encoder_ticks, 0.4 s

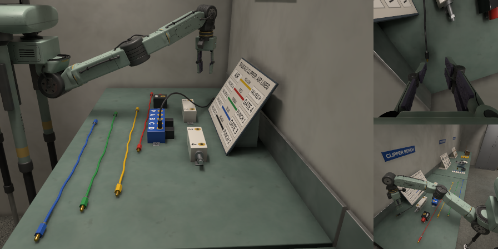R joints 14 111 -80 44 101 -108 -29, 862 127 160, 4 8 -100, -90 44 0, 40. Torso joints 569. Base. Camera 661 -1259 452, 8 92 -38, 100 -8 2
2210,3315,1140,2552,3200,824,1717,40,569,0,0,2048

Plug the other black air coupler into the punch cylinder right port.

2174,3253,1121,2495,3148,875,1669,40,569,0,0,2048
